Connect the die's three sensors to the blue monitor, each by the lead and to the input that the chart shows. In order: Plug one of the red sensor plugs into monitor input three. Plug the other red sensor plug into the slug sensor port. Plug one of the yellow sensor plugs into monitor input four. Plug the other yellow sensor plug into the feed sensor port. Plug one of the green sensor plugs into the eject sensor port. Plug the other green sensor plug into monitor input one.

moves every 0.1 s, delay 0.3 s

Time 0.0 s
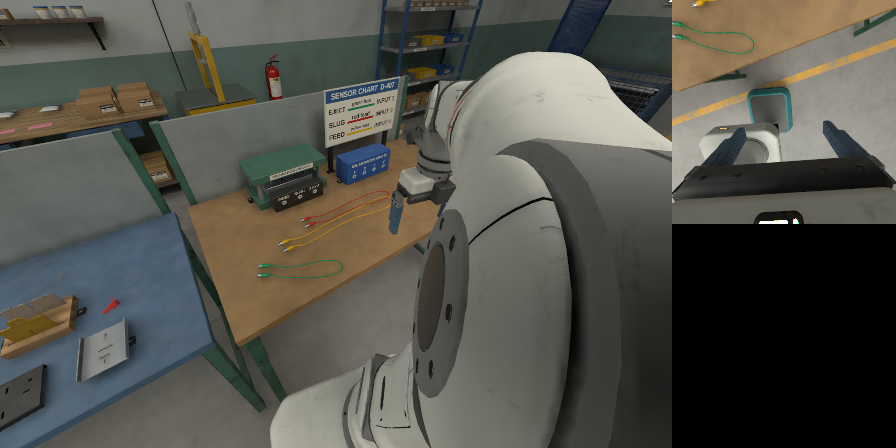C543 R541589350500600499594500534110e517516261 E480543

hold
B500500497
B500500491
B500500480
B500500465
R501500500 B500500452
B500500440
B500500427
B500500414
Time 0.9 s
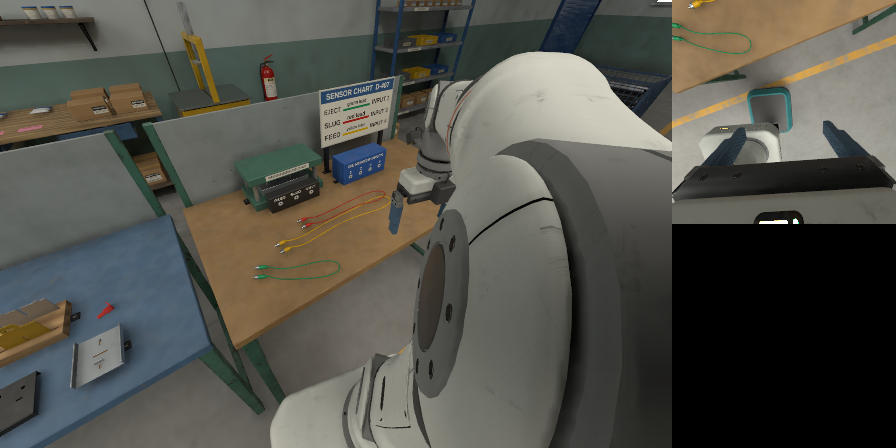C543 R541589350500600499594500534110e517516261 E480543

B500501402
R501500500 B499501392
R501500500500501500500 B499501385
B500501378
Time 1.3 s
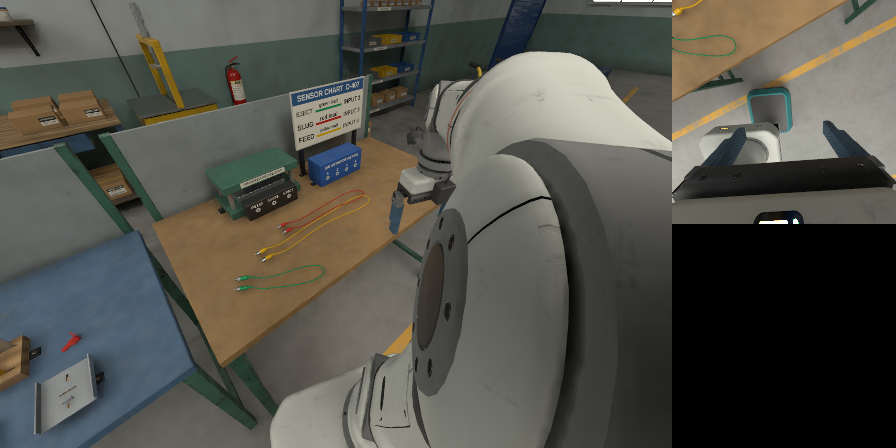C543 R542589350500600499594500534110e517516262 E480543

B500501375
B499502372
R500500498 B499502371
B501500373
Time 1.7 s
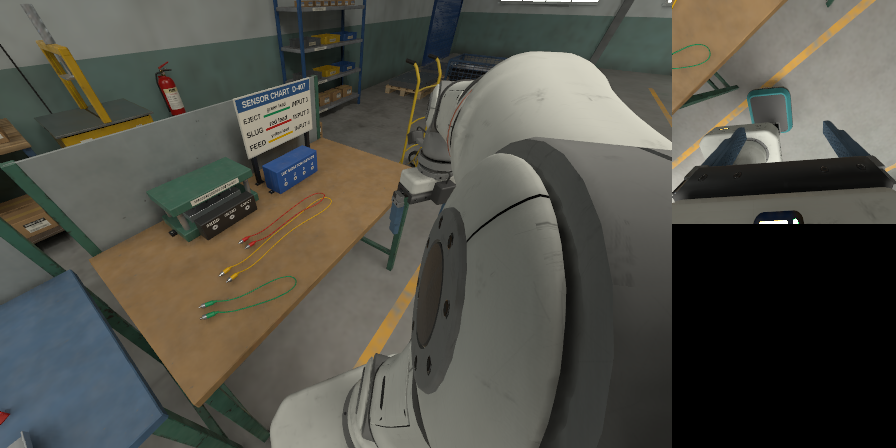C543 R542589350500600499594500534110e517516261 E480543

B501503379
R499500500 B499506386
B500503395
B502502403
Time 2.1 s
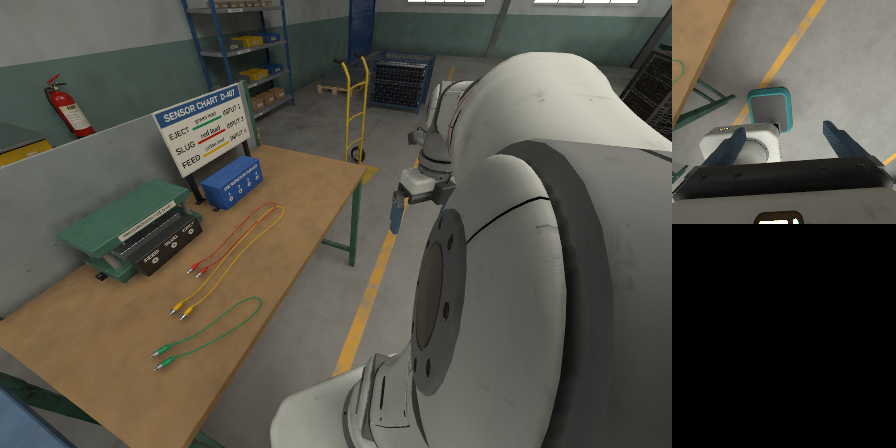C543 R542589350500600499594500534110e516516260 E480543

B500505415
R496498495 B500505425
B502502439
B502503448
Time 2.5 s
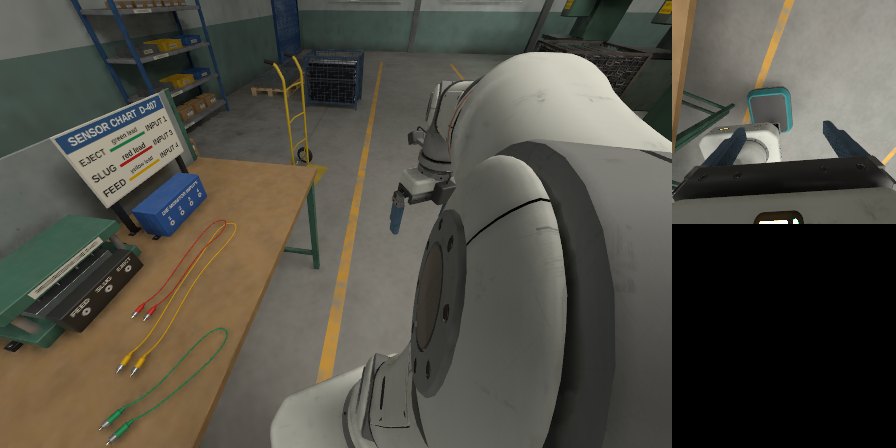C543 R542589349500600499594500534110e516516260 E480543

R499500500500499500500 B501504460
B502504473
R501500502 B504504483
R500500501 B510504490
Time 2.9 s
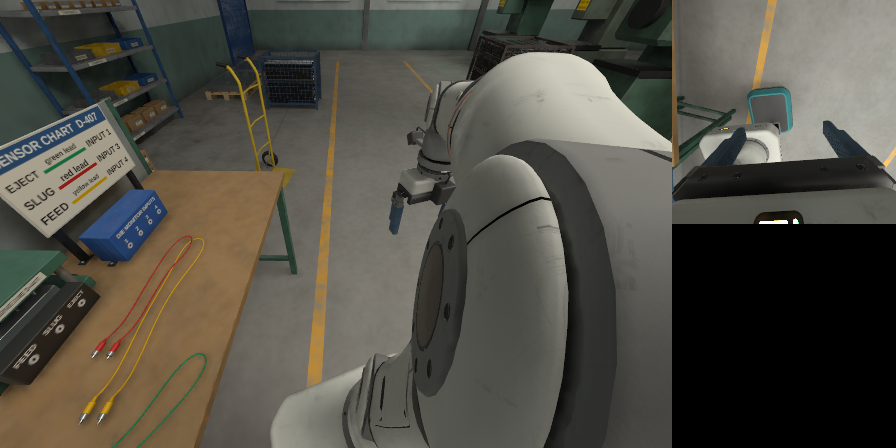C543 R542589350500600499594500534110e517516261 E480543

B517504492
B525504492
R500501502 B532504492
B538503490
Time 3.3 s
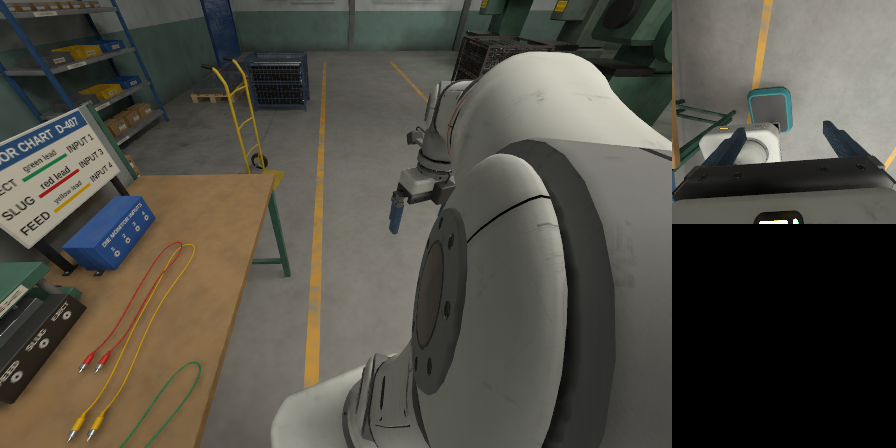C543 R542588350500600500594500534110e517516263 E480543

B544502488
B549502488
B553501488
B556501488
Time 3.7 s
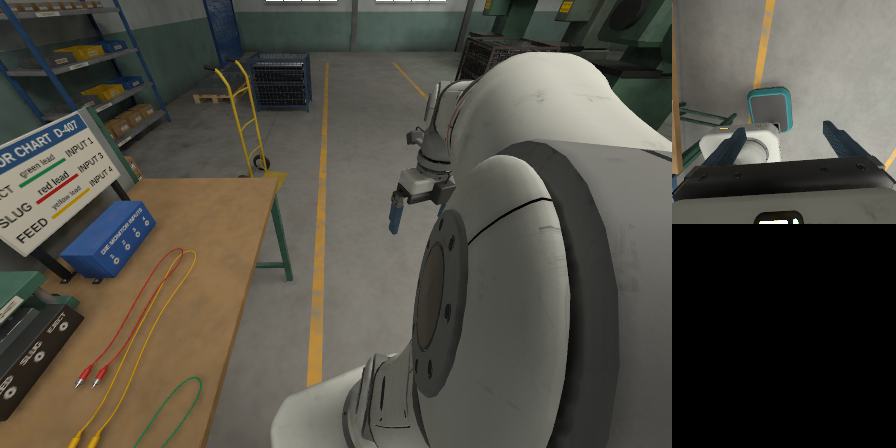C543 R541589350500600499594500534110e517516264 E480543

B558500488
B559500488
B559499488
B558499488
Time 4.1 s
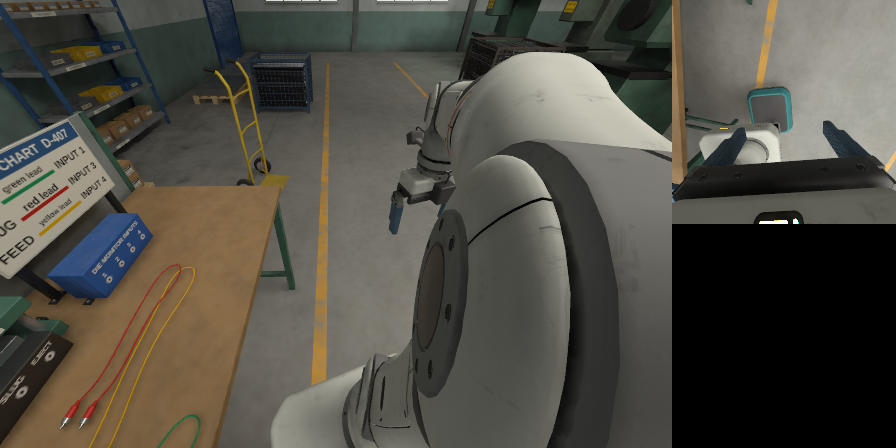C543 R541589350500600499594500534110e516516264 E480543

B556498488
B553498488
B549498488
B543497490
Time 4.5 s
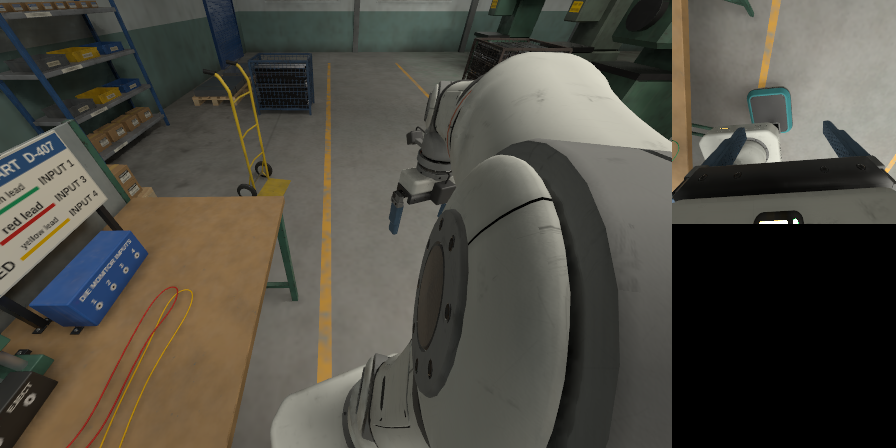C543 R541589350500600499594500534110e516516264 E480543

B537497491
B531497493
B524496496
B516496498
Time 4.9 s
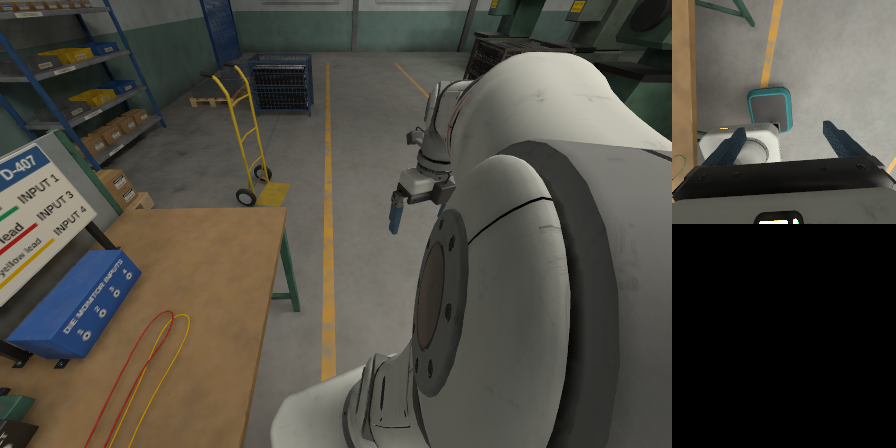C543 R541589350500600499594500534110e517516262 E480543

B508496500
hold
hold
hold
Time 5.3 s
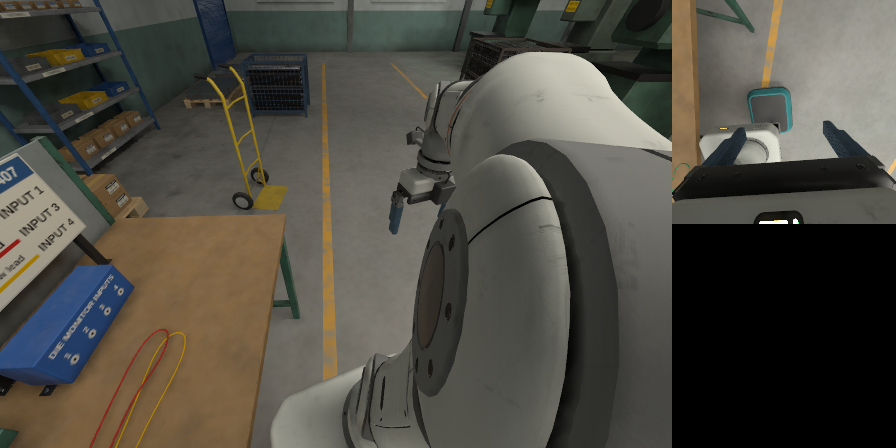C543 R541589350500600499594500534110e517516261 E480543

B500500500 E503500
E519502
E545504
E579507
E612509
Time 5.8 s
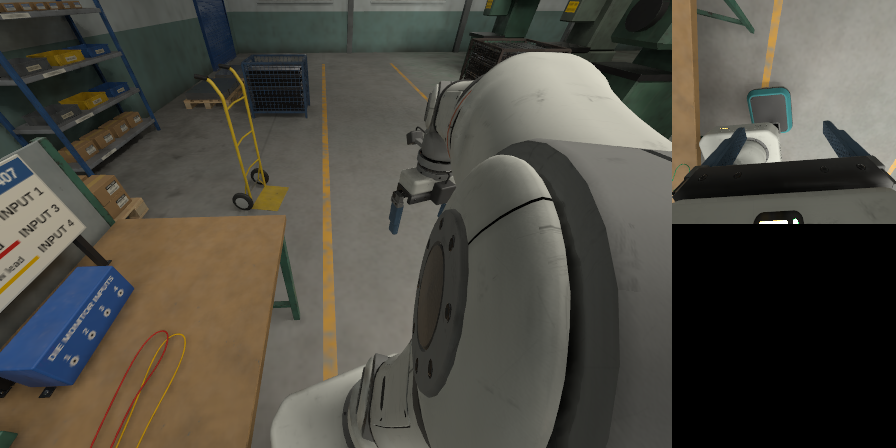C543 R542589350500600499594500534110e517516261 E481543

E639511
E657513
E665513
E662513
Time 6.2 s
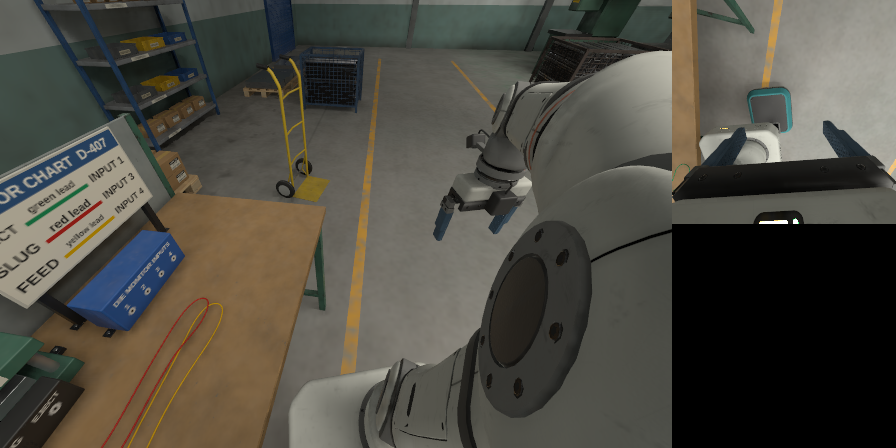C544 R576588331500600499600500503110e525515254 E499544

E649512
E626511
E595508
E559505
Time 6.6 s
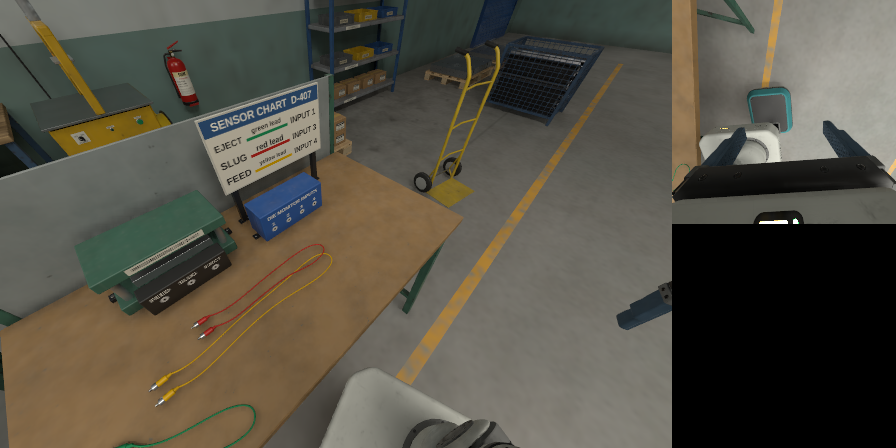C547 R620587262500600499581500441110e532515234 E537547

hold
hold
hold
hold
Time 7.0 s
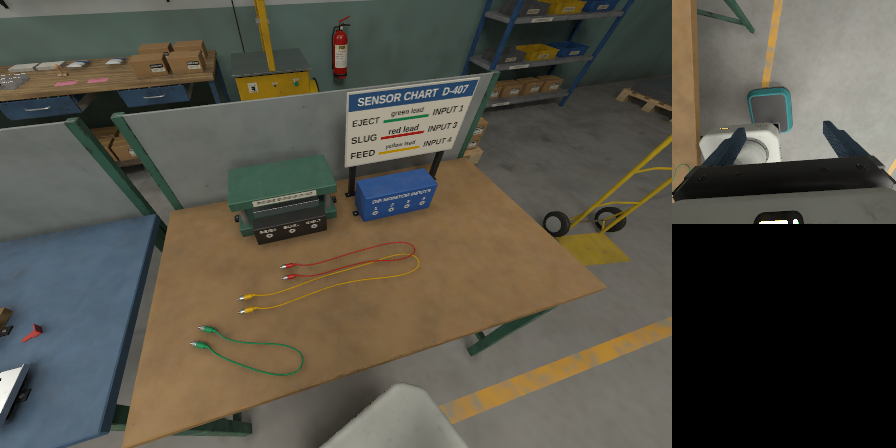C549 R621587214499600500552500414110e530514221 E559549

hold
hold
R499503509500493499460
R498507519501486499460
R496513534501482499460
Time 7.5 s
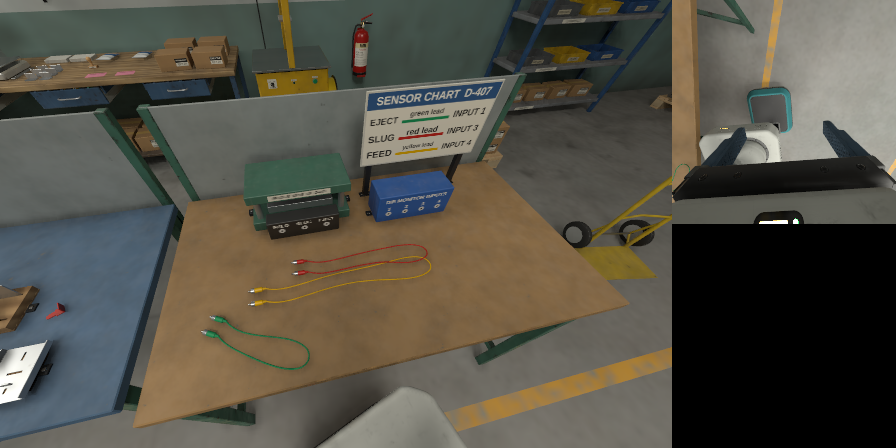C549 R621587211499600500550500413110e529514220 E561549

R495517544501482499460
R494520551501482499460
R494520553502482499460
R494521554502482499460
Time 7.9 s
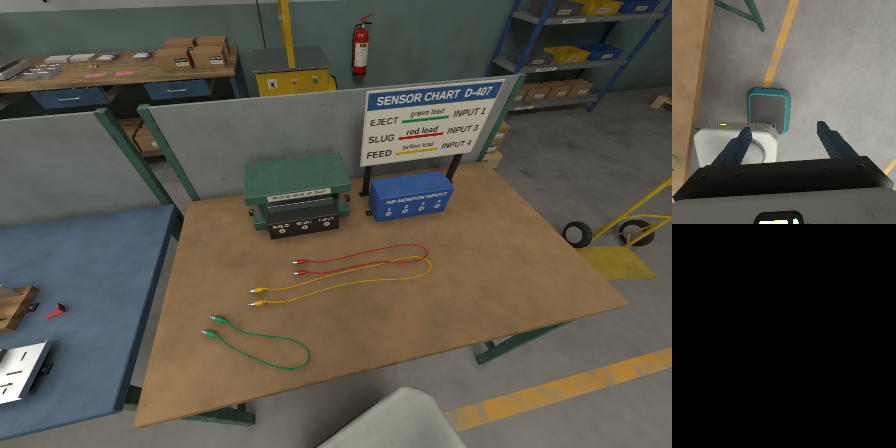C549 R619592223501600500567500426084e528514217 E561549

R493521555502482499466
R491521555503482499500
R489521554503482499500
R487521553503482499500
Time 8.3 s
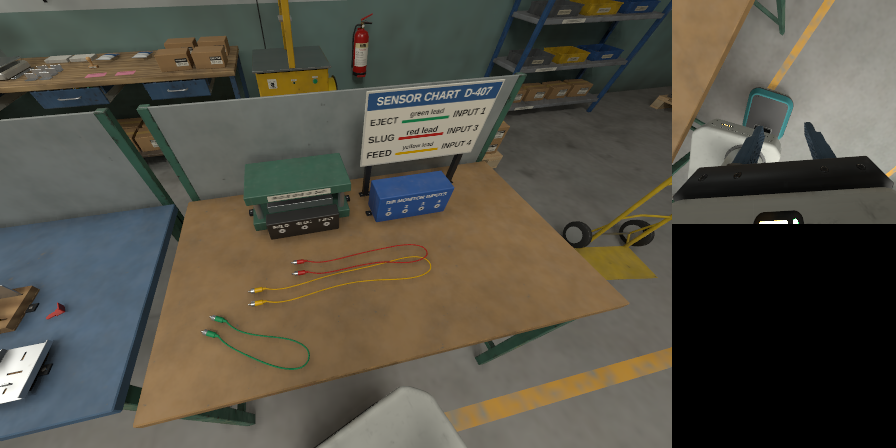C549 R617600245502600502584500445048e532514213 E561549

R485520553503482499500
R483520553503483500500
R480520552502483500500
R478520551502482500500
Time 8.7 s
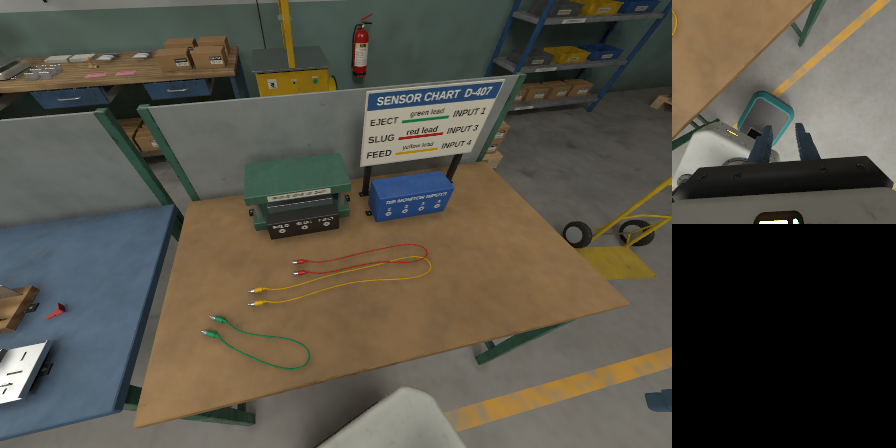C549 R612608266502600505595500468032e540513214 E561549

R475520549503482500500
R472519548503482500500
R469519547503482500500
R467518546503482501500
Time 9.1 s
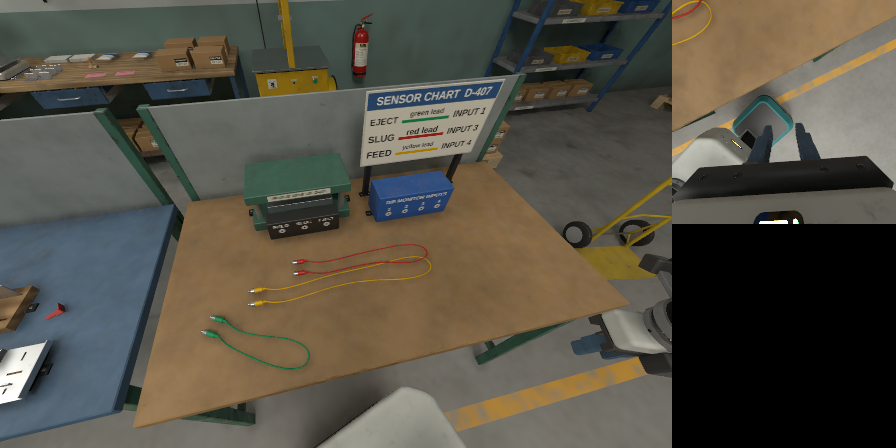C549 R603616286501600508600500492032e548513221 E561549

R465518543503482501500
R462517541502482501500
R459516540502482501500
R457515538502482501500
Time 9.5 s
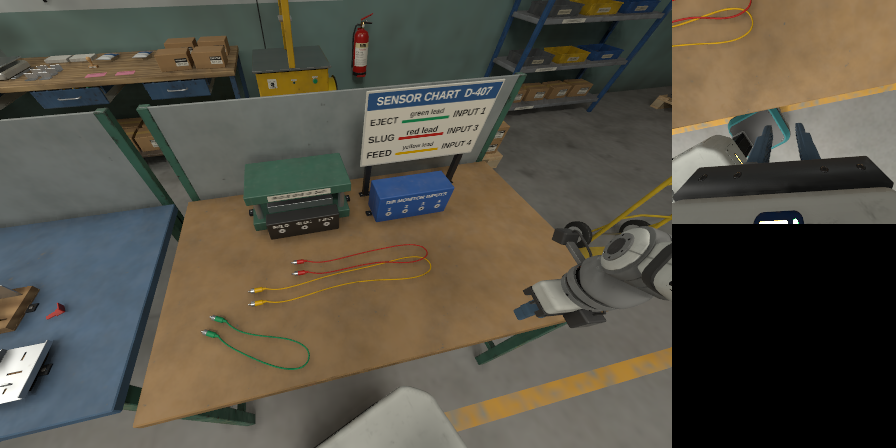C549 R590624304498599510599500516032e553513230 E561549

R456515536503482501500
R453514533503482501500
R451513531502482501500
R450512529502482501500
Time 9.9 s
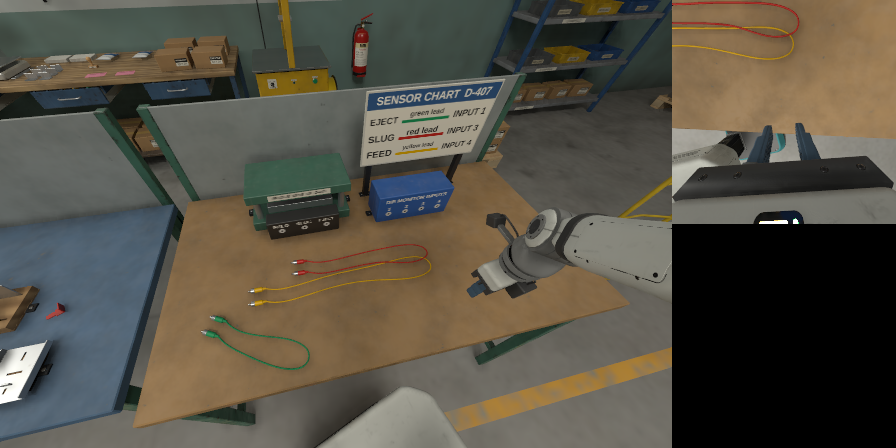C549 R573630319495599512591500540032e553515241 E561549

R449512528502482502500
R448511525502482502500
R447511523502482502500
R445510522502482502500
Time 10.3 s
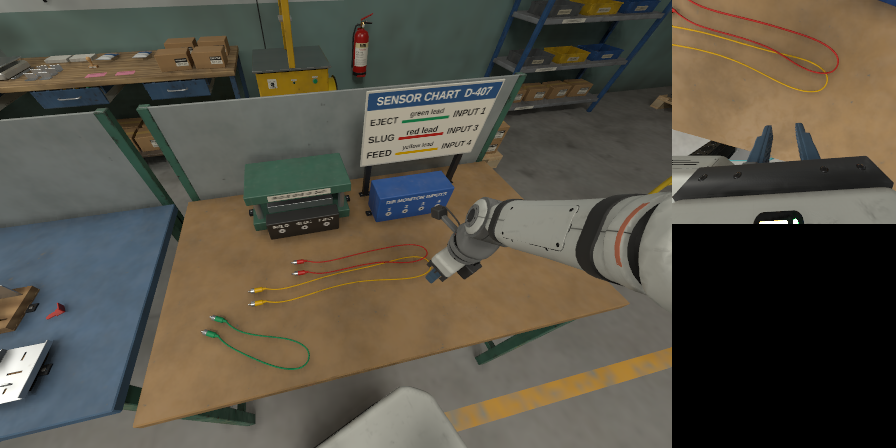C549 R553636331491599512579500562032e550518252 E561549

R445510521502482502500
R445509521501482502500
R446509521501482502500
R446510521501482502500
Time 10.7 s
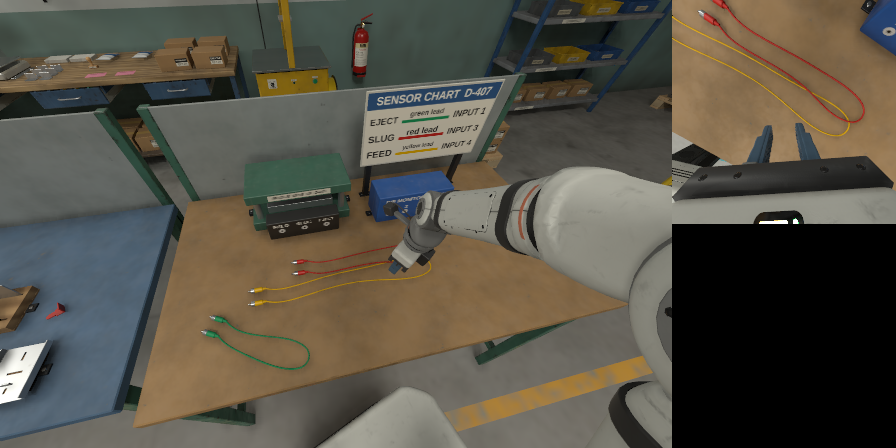C549 R532640339486598511561500579032e544522261 E561549

R445510520501482503500
R445510519501482503500
R446509520501482502500
R446509520501482502500
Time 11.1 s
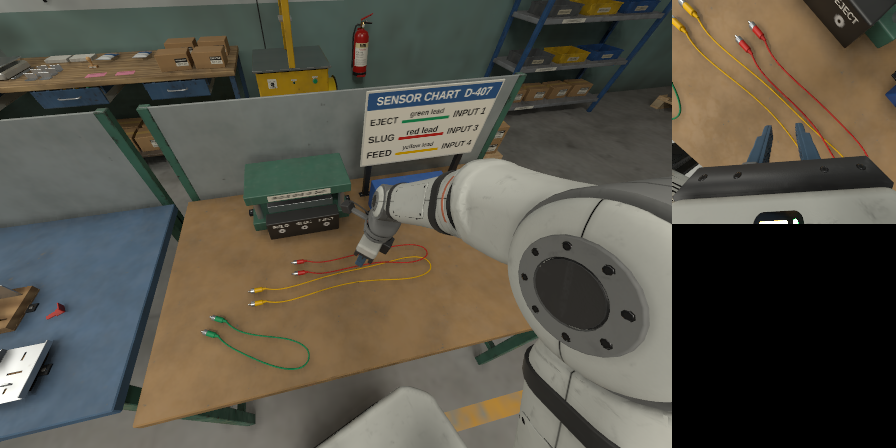C549 R510644347481598507539501592032e535528271 E561549

R446510520501482503500
R447513519501482503500
R450515518501482502500
R460518514501483502500
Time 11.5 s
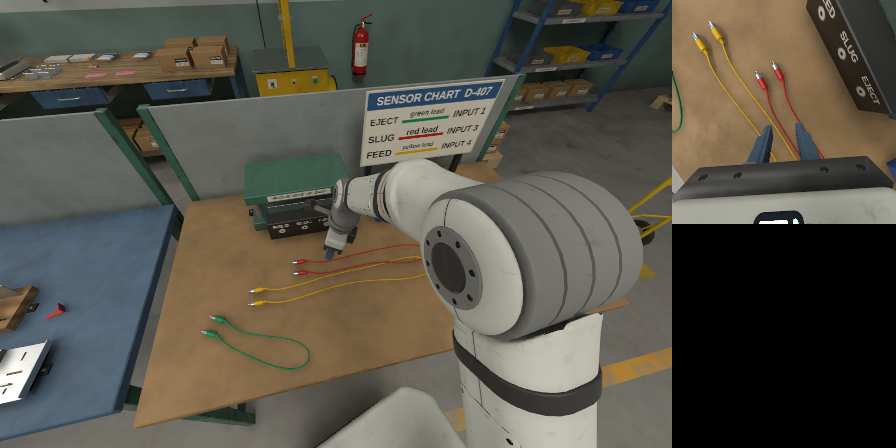C549 R488648355477597503515501599032e526537281 E561549

R472519509500484502500
R486514505500489502500
R494507503
R499502501
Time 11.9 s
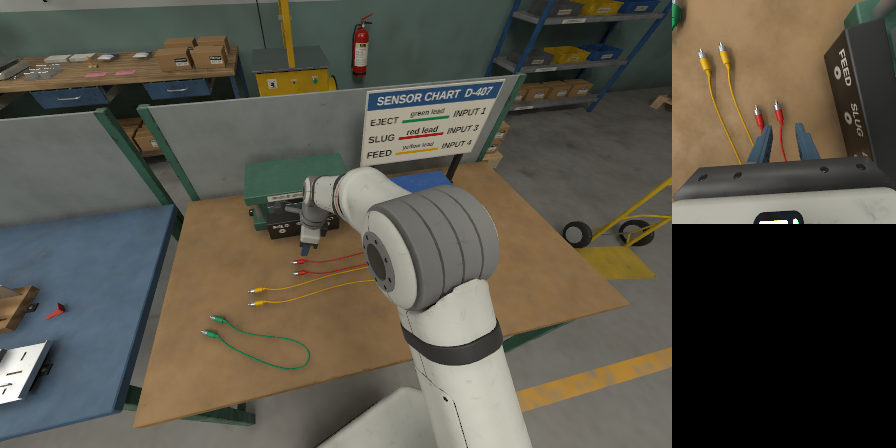C549 R472655360475597497491500600032e517548289 E561549

hold
hold
hold
hold
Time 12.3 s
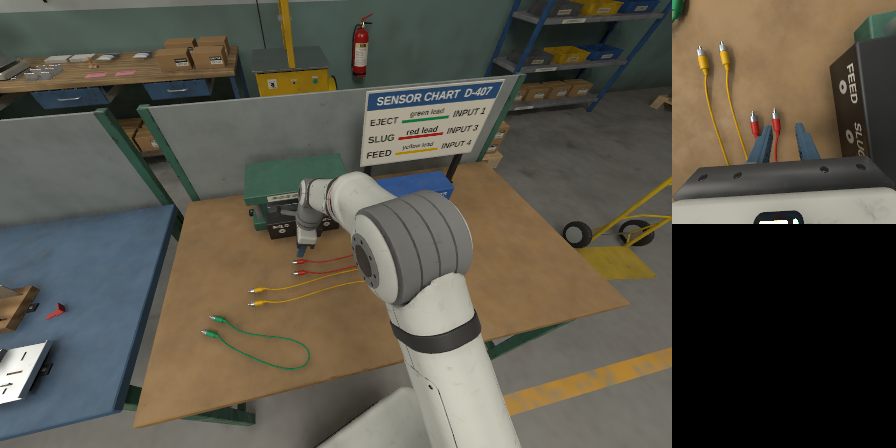C549 R470657361474597496486500599032e516550291 E561549

R500504498500499500493
R499509495500498500500
R499515493500497500500
R499518492
R499520493500498500500
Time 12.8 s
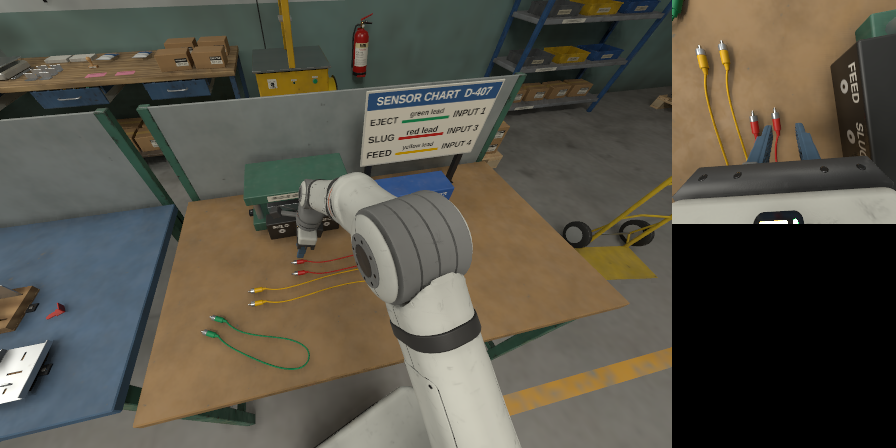C549 R470659360474597496485500599028e516551291 E561549

R499520496
R499516498500499500500
R500512499
hold
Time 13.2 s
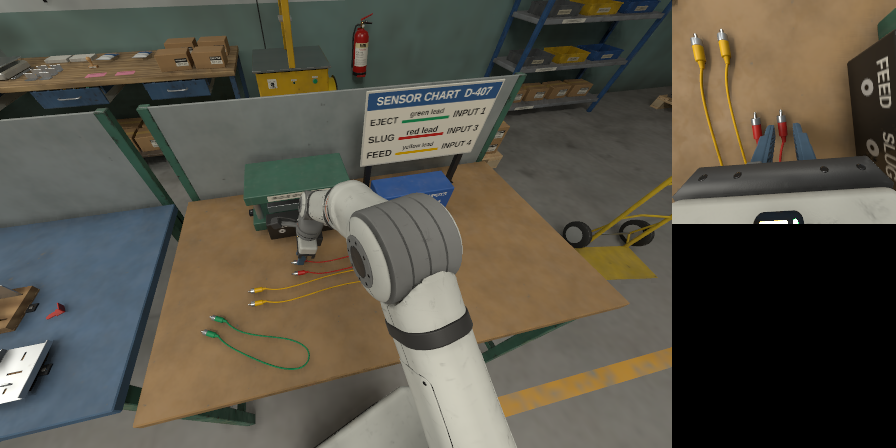C549 R469666358474597495482500598025e514553293 E561549

hold
hold
R500504499500500500475
hold
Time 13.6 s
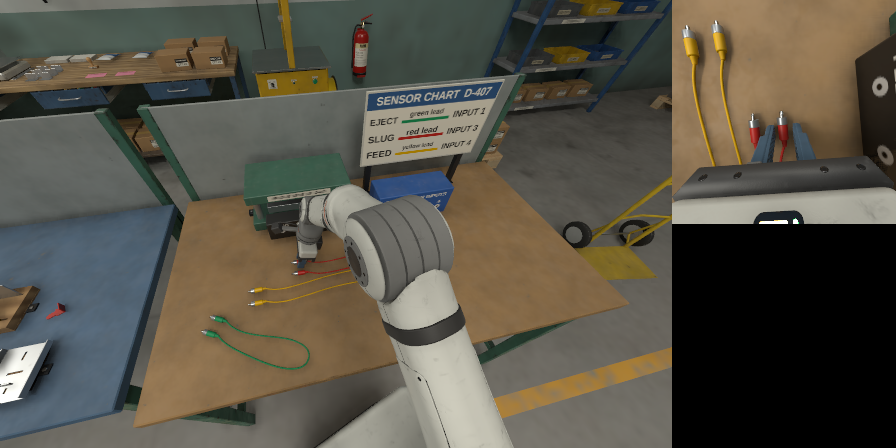C549 R469669358474596495482500598025e514554293 E561549

R500504500
hold
hold
hold
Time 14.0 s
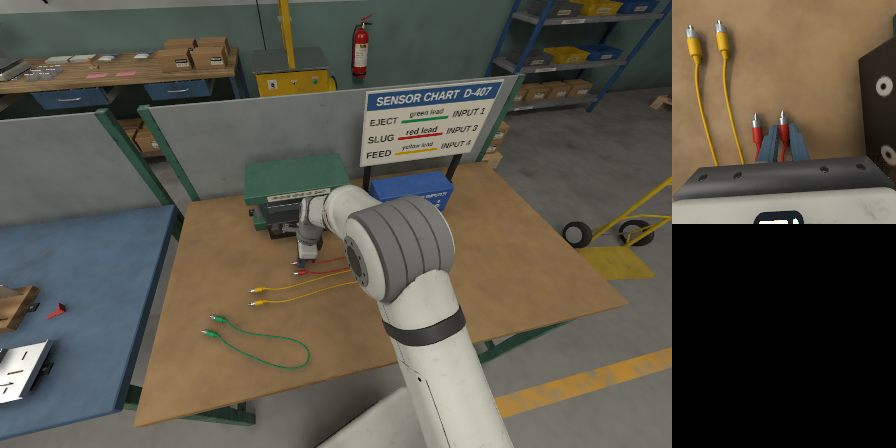C549 R469669357474596495482500598013e514554294 E561549

hold
hold
R500494502501504500500
R503484503501508500500
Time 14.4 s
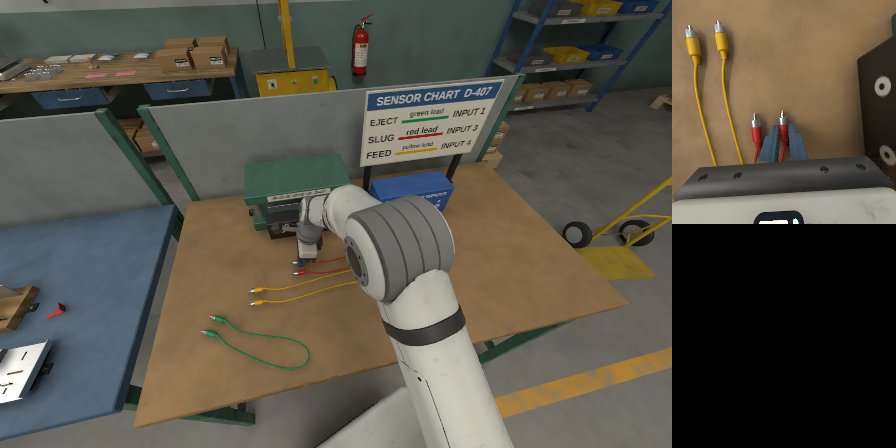C549 R469669358474596495482500598013e514554294 E561549

R516472505500513500500
R532469508500517500500
R546477513499519500500
R553487514499519499500
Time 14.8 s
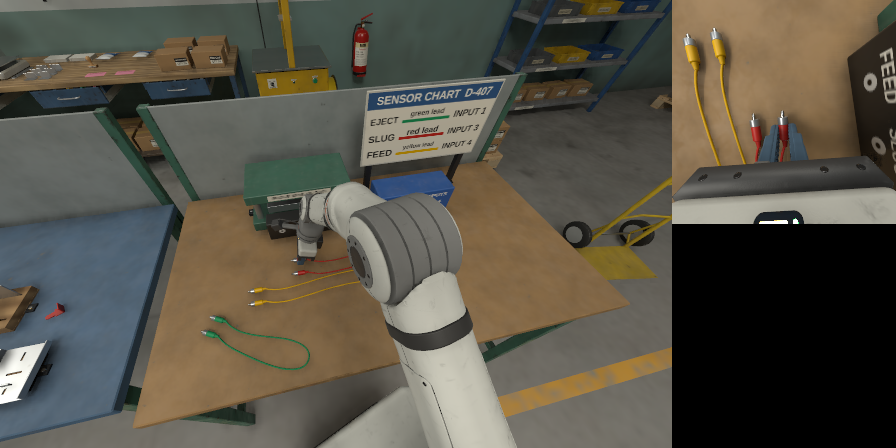C549 R472663358474597498492500600013e516550291 E561549

R556494515499519499500
R557496515500519499500
R557497515500519500500
R557497515500519500500
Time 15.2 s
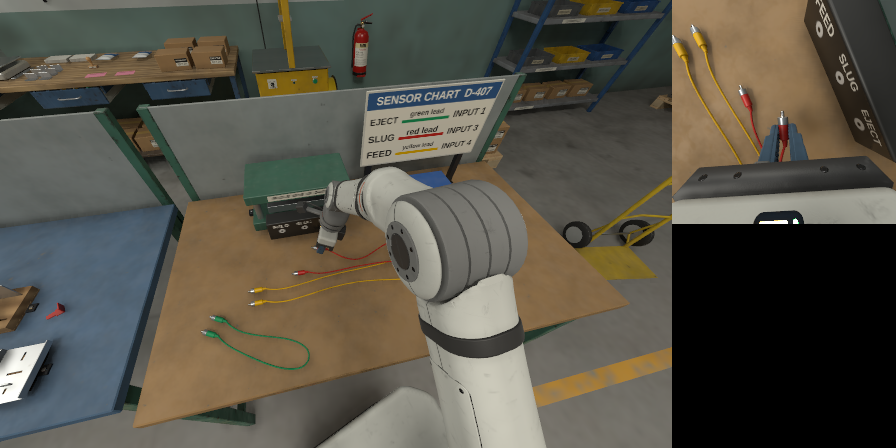C549 R491656364475597504518500598013e527544289 E561549

R557497515500519499500
R557497515500519499500
R557497515500520499500
R558497515500520500500
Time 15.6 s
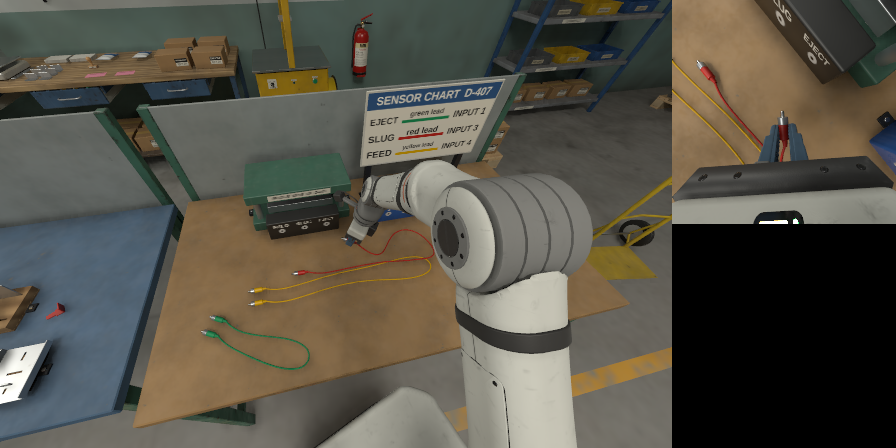C549 R514655370477597511544500590013e537542289 E561549

R558497515500519500500
R557497516500519499500
R557497515500519499500
R557497515500519499500
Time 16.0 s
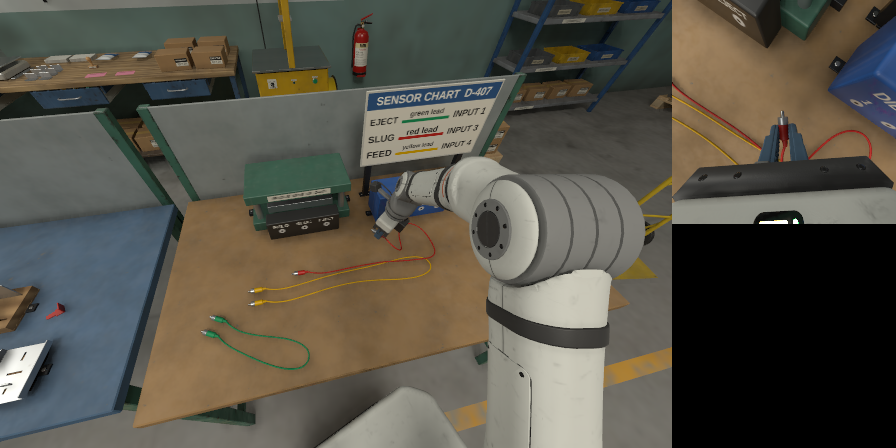C549 R537654376480597517566501575013e548543290 E561549

R558497515500519500500
R556499517500519500500
R549506523500519500500
R538514529500519499500
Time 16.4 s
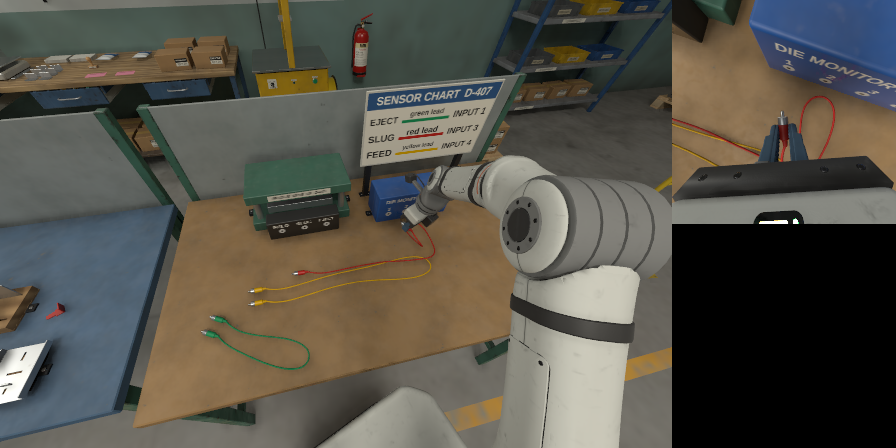C549 R560653382486597521584500555013e557546292 E561549

R522519531500518499500
R508519528500516500500
R499512518500510500500
R498505509
